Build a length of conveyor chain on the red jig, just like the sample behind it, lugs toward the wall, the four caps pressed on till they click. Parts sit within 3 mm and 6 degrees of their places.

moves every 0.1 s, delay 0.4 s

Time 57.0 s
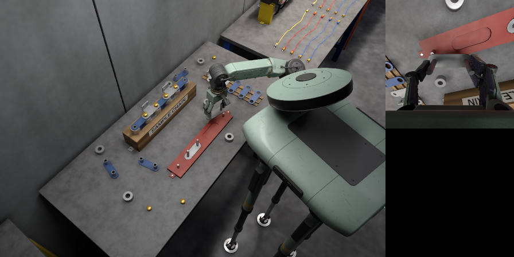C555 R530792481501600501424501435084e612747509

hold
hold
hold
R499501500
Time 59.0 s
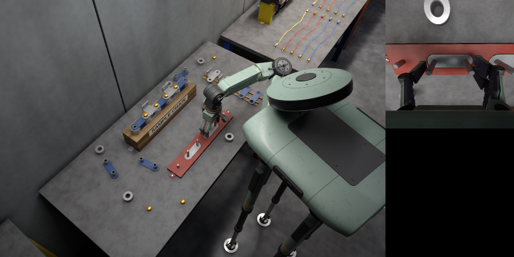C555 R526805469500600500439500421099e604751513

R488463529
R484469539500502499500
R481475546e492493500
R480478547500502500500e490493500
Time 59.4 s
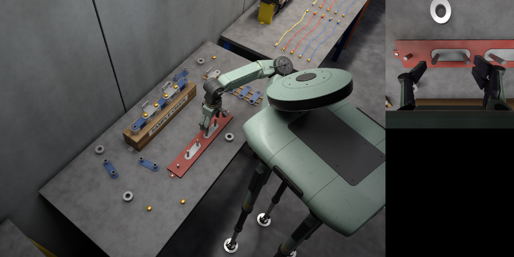C555 R524792472500600500439500421099e604747512

R480479549
R480480549501502500500
R480481549
R479482549502502500500
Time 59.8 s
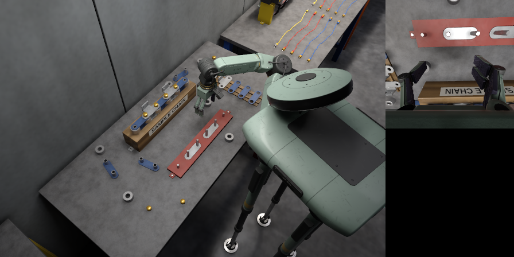C555 R517781489500600499437499422103e601745512

R479486549501502500500
R479490550501502500500
R479496552501502500500
R478501553502502500500
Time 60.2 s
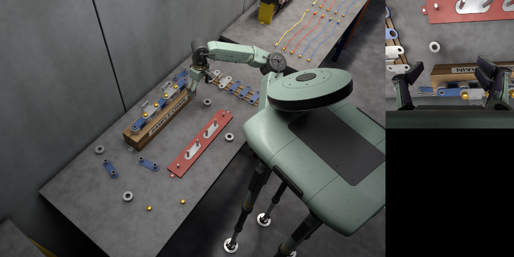C555 R509772510500600499435499424108e593743513

R478508552502502500500
R479514551
R480521549502502501500
R480526547
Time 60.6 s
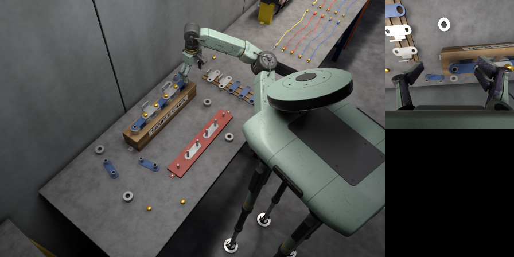C555 R500770531501600498433499426108e581743514

R481531545502502500500
R483536541501502500500
R486542534
R489545526502502500500
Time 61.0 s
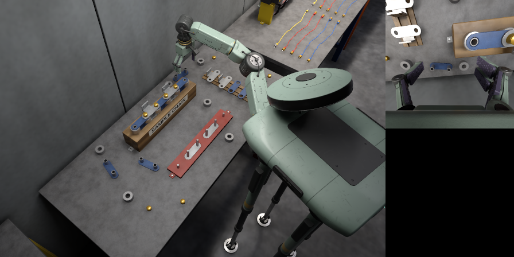C555 R492777551500600499431499427108e568746514

R493540516
R496528507
R499515503
hold
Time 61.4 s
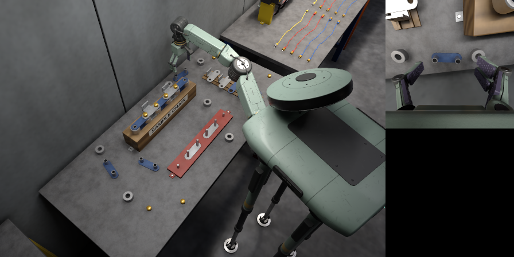C555 R486793565500600499429499429108e556754514

hold
R500500500
R500501500
R500506501
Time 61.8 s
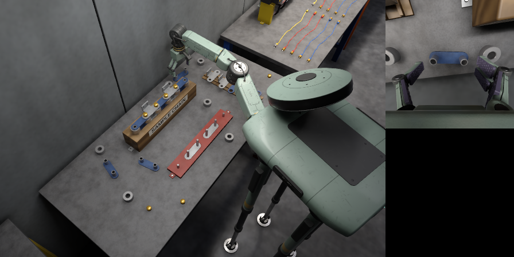C555 R485801567500600500429500429109e556757515

R500511502500501500500
R501518502500502500500
R501521501
R500518501
R499512500
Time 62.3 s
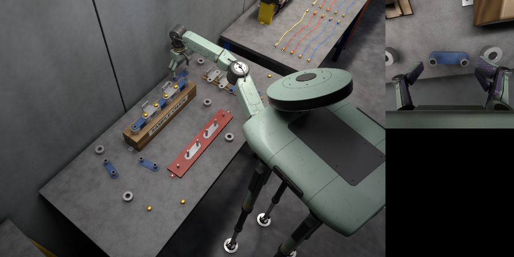C555 R485803567500600500429500430108e557759515

R500505500
hold
R500500500
R500500500500500500460
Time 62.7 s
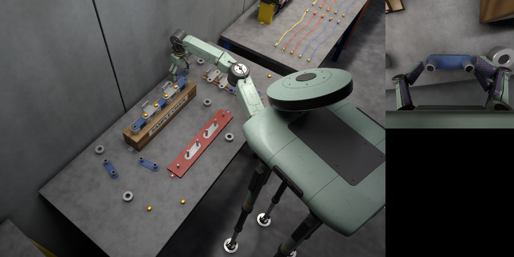C555 R485810568500600500428500431109e558762516

R500501500500500500460
R500501500500500500460
R500500500500500500460
R500500500500500500460
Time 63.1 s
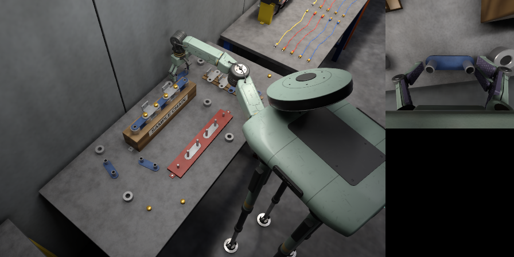C555 R485810568500600500428500431107e558762516

R500500500500500500490
R500500500500500500490
R500500500500500500490
hold
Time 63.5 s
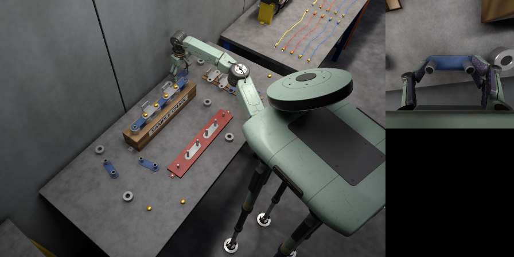C555 R485811568500600500428500431092e558762516

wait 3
R500491500
R500480499
R501465498
R502453496500499500500
R505448491500498500500
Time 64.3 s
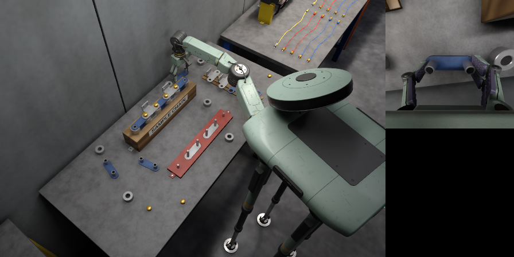C555 R485810568500600500428500431092e558762516

R508447486500498500500
R513453480500498500500
R516456474500498500500
R521465467499498500500
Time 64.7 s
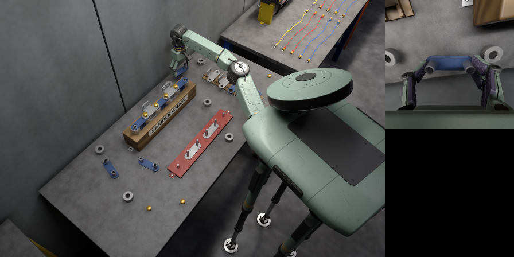C555 R486795567500600500429500430092e557753514

R524473461499498500500
R527482458499498500500
R528487456499498499500
R529493453498498499500
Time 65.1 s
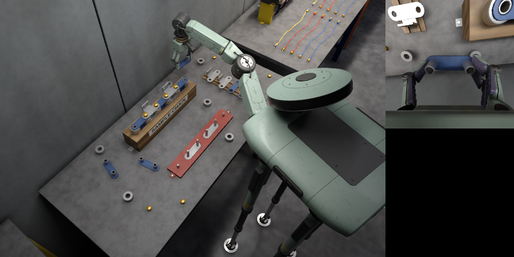C555 R491776557500600501431501428092e567744514

R528498453498498500500
R528504454499498500500e539501496
R529508455499498500500e540491490
R528513455498498499500e538491488
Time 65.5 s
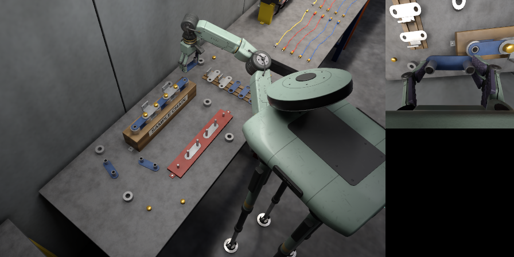C555 R502769539500600502433501426092e584742513

R528516455498498500500e535500490
R527518456498498500500e532508493
R526519457499498500500e529509493
R526520456499498500500e527509493
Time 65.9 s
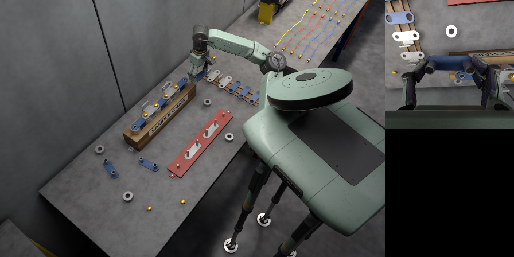C555 R514771521500600502435501424092e601739510

R526521457499498500500e526511493
R525523459498498500500e524511493
R523525462
R516523473499499500500
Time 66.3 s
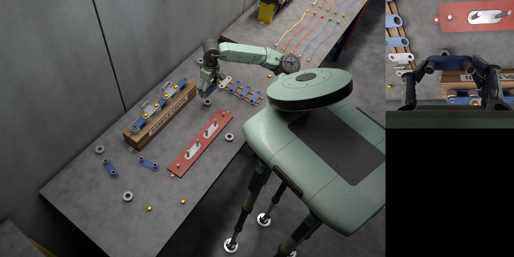C555 R525779502500600502437501422092e614742507

R509519485499499500500
R504511494
R501503498
hold
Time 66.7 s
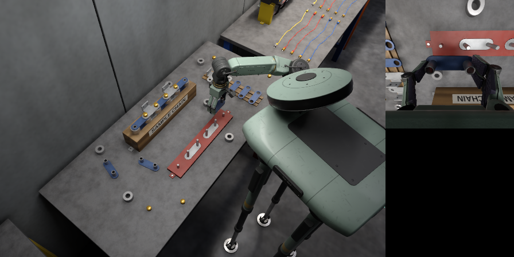C555 R535788486500600501439501421092e622747504

hold
R500502500
R500504500
R500507500
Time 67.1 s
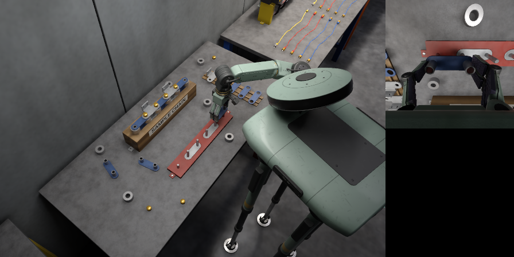C555 R537792484500600500440500420092e623749504

R500509500
R500514500
R500520500
R500523499
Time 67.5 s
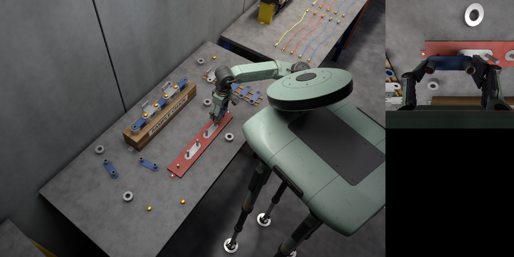C555 R537794484500600500440500420092e623749505

R500522500e501506500
R500516500e501505500
R500509500e501504500
R500504500
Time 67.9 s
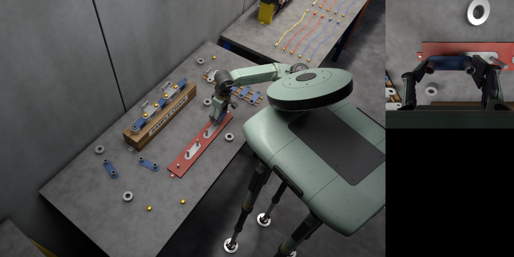C555 R537802484500600500440500420092e624753506

R500501500
hold
hold
R500501500500500500512
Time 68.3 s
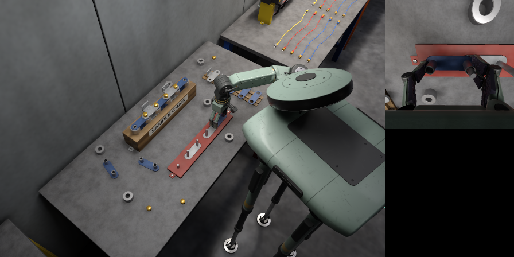C555 R537807484500600500440500420092e624755506

hold
hold
hold
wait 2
R500496500
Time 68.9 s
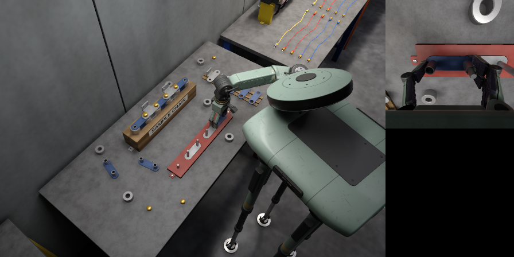C555 R537807484500600500440500420098e624755506

R500490500
R500481500
R500472500
R500470500
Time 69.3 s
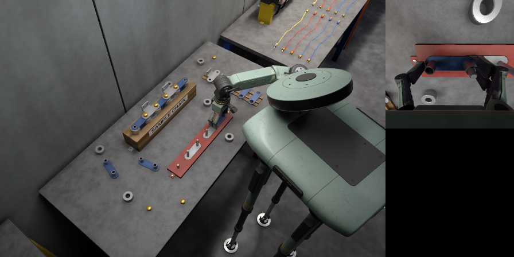C555 R537807484500600500440500420104e624755506

R500476500
R500486500
hold
hold
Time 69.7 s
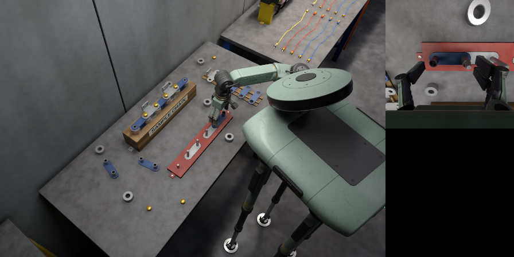C555 R537797484500600500440500420104e624750505

R500500500
hold
B499502500
B497507500
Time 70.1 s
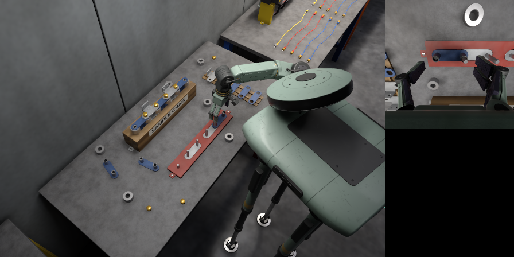C555 R537793484500600500440500420104e623749504

B495514500
B493521500
B490527500
B488533500
B487537500
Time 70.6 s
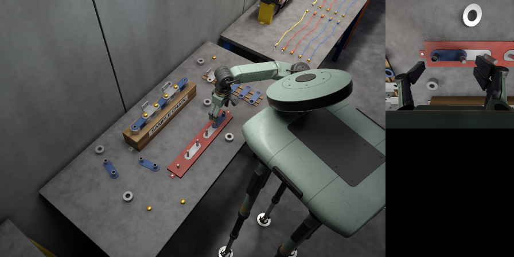C555 R535793481500600500440500420104e622749502

B486540500
B485542500
B485541500
B485541499
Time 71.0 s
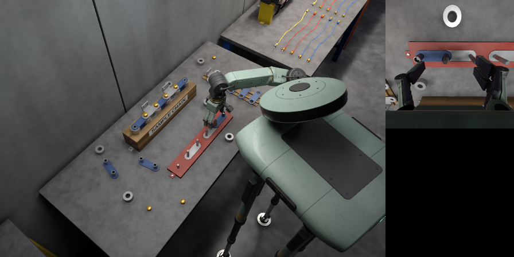C555 R528793470500600500440500420104e614749491

B486538500
B488533500
B490528500
B492522500
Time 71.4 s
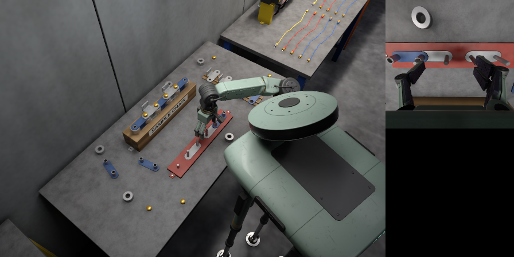C555 R517793455500600500440500420104e603749475

B494516500
B497507500
hold
hold
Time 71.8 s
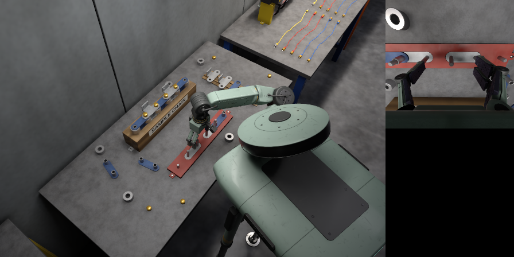C555 R510793444500600500440500420104e596749465

hold
hold
hold
R499499500500501500505
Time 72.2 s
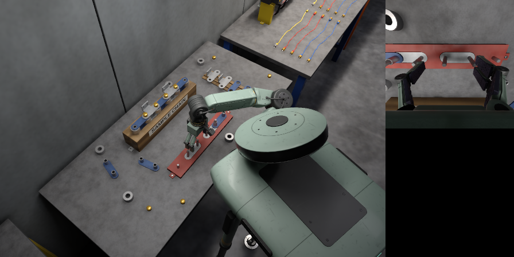C555 R509793442500600500440500420104e595749463

R494493498500504500500
R487487495500509500500
R472488489500519500500
R457492484500528500500e455469508
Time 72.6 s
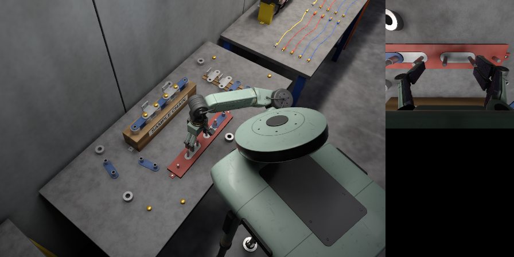C555 R509793442500600500439500420105e595749463

R449498482500533500500e441483515
R448502481500535501500e436500519
R447504481500536501500e435504516
R448504480500535501500e436503509
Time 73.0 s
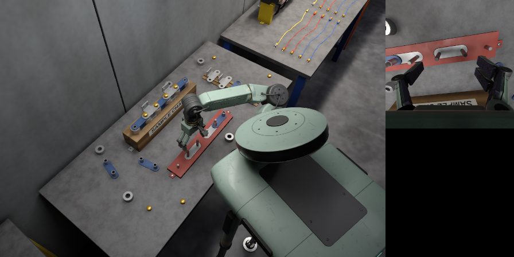C555 R498788438501600500421501439109e583738465

R447506480501536501500e436505505
R449508481500535501500e440507501
R451515482500534501500e443513499
R454521483500533501500e450512496
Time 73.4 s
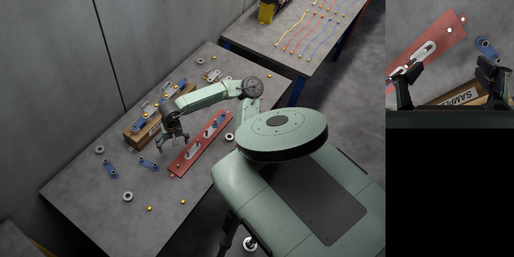C555 R476789430501600500401501485109e556738470

R468524488500524501500
R483522494500513501500
R495514499
R499506500500501501500
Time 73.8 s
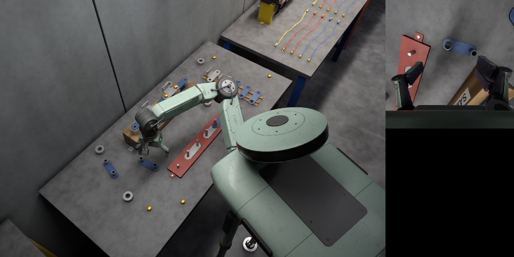C555 R456795423501600500406501533109e532741470

hold
hold
hold
hold
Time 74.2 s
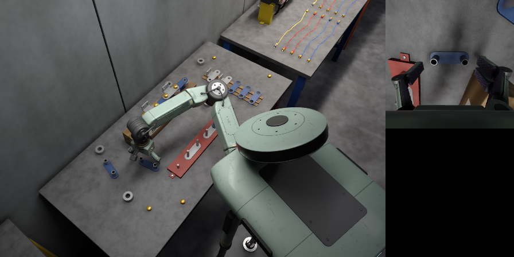C555 R451801421501600500410501544109e527743469

hold
R500500501
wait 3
R501505500
R501511500
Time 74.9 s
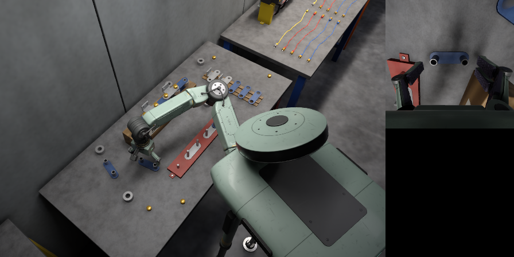C555 R451801421500600500410500544109e528743469

R501517500500501500500
R501520500
R501517500
R500512500
R500506500
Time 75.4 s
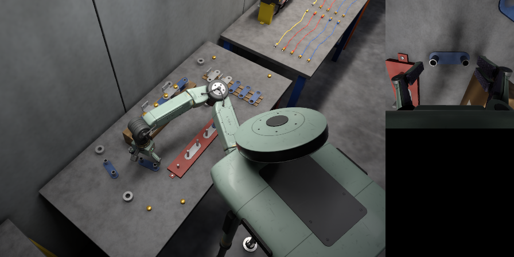C555 R452804421500600500410500544109e528745470

hold
hold
R500499500500500500460
R500500500500500500460
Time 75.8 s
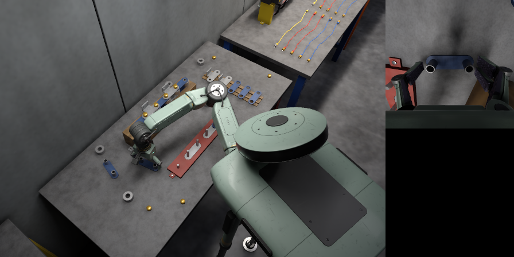C555 R452810421500600500411500545109e527747471

R500500500500500500460
R500501500500500500460
R500500500500500500460
R500500500500500500490
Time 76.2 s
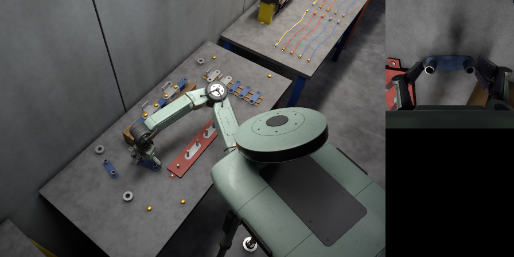C555 R452810421500600500411500545105e527747471

R500500500500500500490
R500500500500500500490
hold
hold
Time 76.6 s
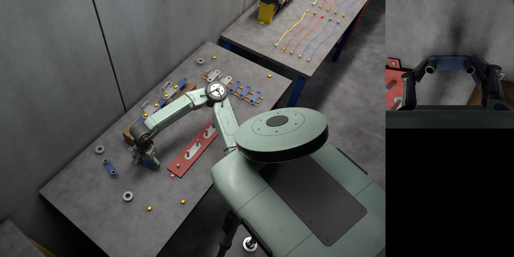C555 R452810421500600500411500545092e527747471

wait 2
R500491500
R501481499500503500500
R510473496500514500500
R521472495501526500500e516493502
R533475505501532500500e532497506
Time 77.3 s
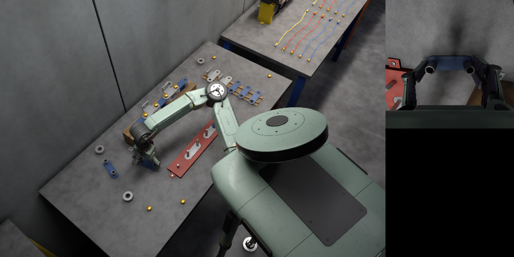C555 R452809421500600500411500545092e528746470

R542482517500533500500
R546486525499535500500
R546487526499534499500e557499502
R545487527500534499500e553509502
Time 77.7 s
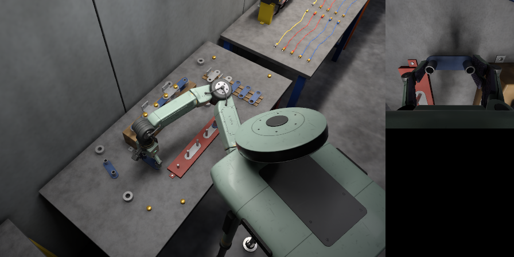C555 R460799421500600501428499570092e535743471

R544487527500534499500
R546487528500535499500
R545487528500534499500
R545488528500534499500
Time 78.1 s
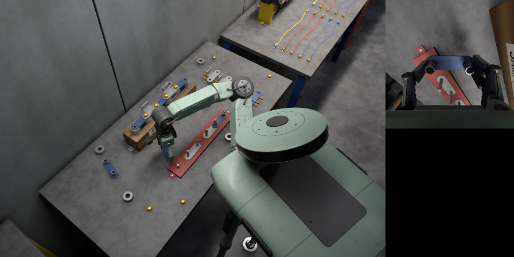C555 R478793431499600500469500595092e559742472

R545490528500533499500
R545497528500534500500
R541504525500531500500
R530512518500522499500
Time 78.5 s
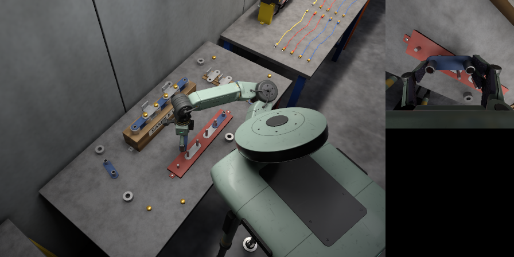C555 R497788443500600500519500598092e584741465

R515515509500511499500
R504511503
R501504501501501500500
hold
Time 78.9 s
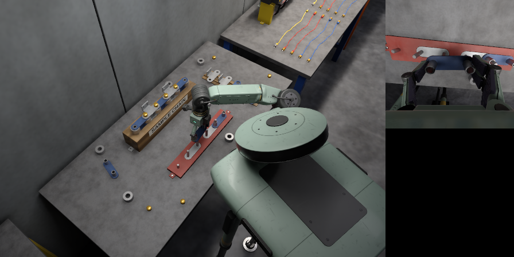C555 R514789453500600500558501582092e603742455

R500499500
hold
R499502501
R499504501
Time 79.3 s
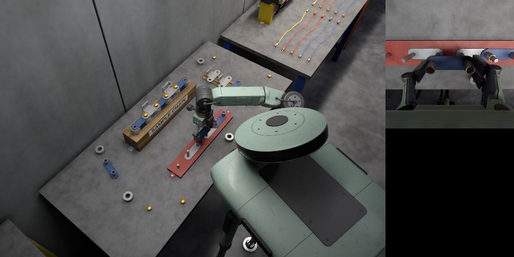C555 R515792453500600501560500580092e604743454

R499507500
R500509500
R500514500
R500519500
R500523500
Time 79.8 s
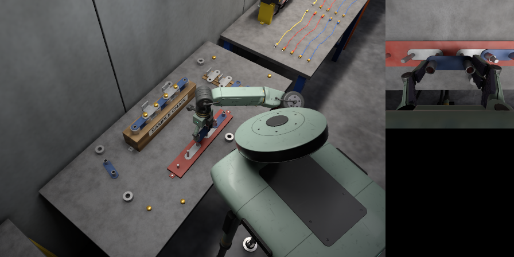C555 R514793454500600500560500580092e604744455

R500523500
R500517500
R500510500
hold
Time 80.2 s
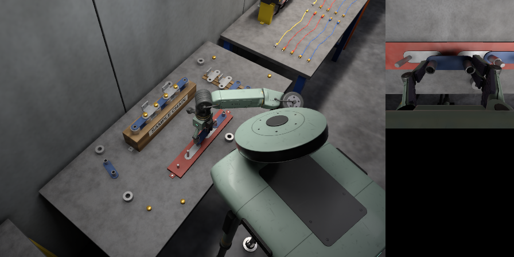C555 R514800454500600500560500580092e604747456

hold
R500501500500500500512
hold
hold
